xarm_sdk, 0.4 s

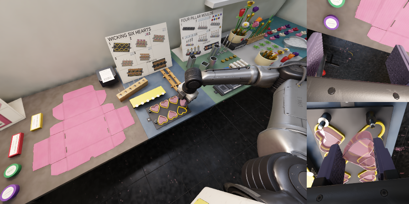R 385 -392 867, 1 -1 -100, -100 2 -1, 43. L 620 407 1043, 0 0 -100, 0 -100 0, 94. Camera 215 -42 1399, 42 -32 -85, -61 -79 0
right.set_servo_cartesian([384.6, -391.6, 866.8, -179.5, -0.3, -91.3])
right.set_gripper_position(391)
left.set_servo_cartesian([619.8, 407.4, 1043.1, 180.0, 0.0, 0.1])
left.set_gripper_position(850)

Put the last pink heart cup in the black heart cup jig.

right.set_servo_cartesian([367.8, -370.9, 835.6, -179.7, -0.2, -99.7])
right.set_gripper_position(332)
left.set_servo_cartesian([620.1, 407.2, 1043.1, 180.0, 0.0, 0.0])
